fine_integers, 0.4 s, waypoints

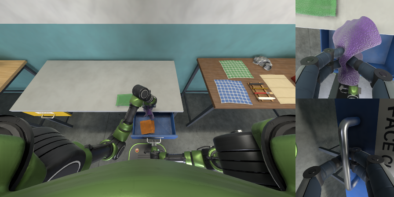R 207 -54 679, 77 0 -64, 64 0 77, 0, tips 0 -1 143, 12 0 144, -12 0 144. L 423 -5 957, 5 11 -99, -3 -99 -11, 1, tips 0 10 143, 12 -9 146, -12 -8 146. Base. Head 0 60. Camera 100 -1 1657, 50 0 -87, 0 -100 0
20651,-5415,67893,16982,17008,7944,0,0,-114,14251,1151,22,14392,-1151,-5,14412,42303,-459,95697,-30260,445,-786,92,0,964,14325,1151,-860,14622,-1152,-817,14606,0,0,0,-7,10471

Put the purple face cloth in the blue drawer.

20453,-5341,68181,17004,16998,7945,82,0,2406,12446,1151,-1872,13195,-1152,-1805,13294,37706,2568,93929,-29443,218,-312,0,0,-1874,12546,1152,1653,13248,-1151,1623,13258,30,13,0,-16,10471
